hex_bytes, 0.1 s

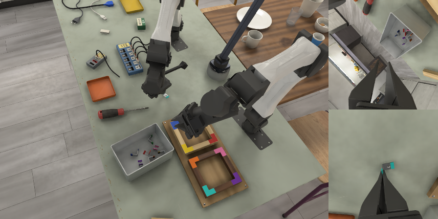R 52 838 646, 1 100 -1, 70 -1 -71, 1. L 80 656 391, -77 64 -2, 50 58 -64, 19. Camera 1663, 5 83 55, 100 -7 0

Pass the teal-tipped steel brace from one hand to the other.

8117FA7E780B815800FFF800800800800800800BF7
